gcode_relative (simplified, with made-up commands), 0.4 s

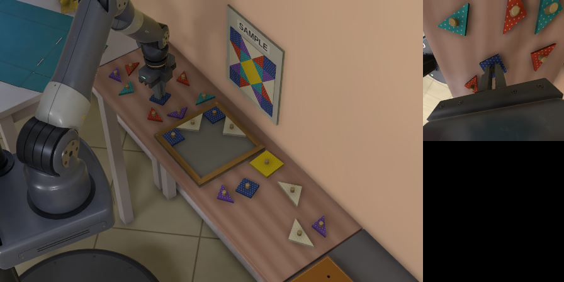R 440 312 22, 1 0 -100, 90 44 1, 9. Base. Camera -40 -1082 1496, 28 59 -76, 90 -43 -1

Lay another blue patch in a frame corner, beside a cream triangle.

G91 G1 X1.0 Y-3.3 Z26.5 A-0.2 B0.1 C2.0 S0.4
